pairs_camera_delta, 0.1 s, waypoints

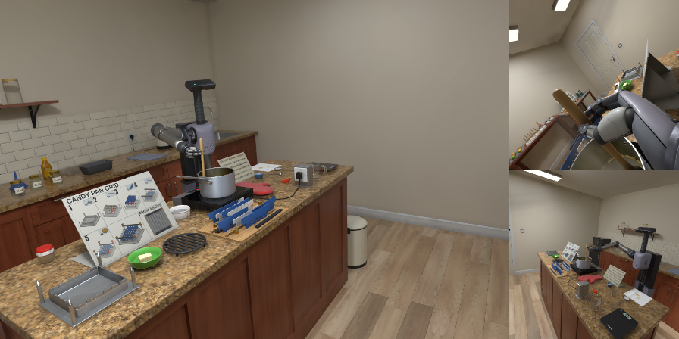R -286 -91 1844, 91 9 -40, -41 30 -86, 10, tips 14 24 105, 22 46 105, 7 46 105, -9 37 46. Base. Camera 657, -8 -96 -26

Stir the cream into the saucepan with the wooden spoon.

position x=+49 y=+8 z=-47 rotation rx=+0.0 ry=+0.1 rz=+0.1 grip=-10 thumb thumb_x=+4 thumb_y=+29 thumb_z=-12 index index_x=-5 index_y=-13 index_z=-6 middle middle_x=-2 middle_y=-12 middle_z=-7 ring ring_x=+0 ring_y=+0 ring_z=+0 | base forward=+0 left=-1 turn_left=+0.0
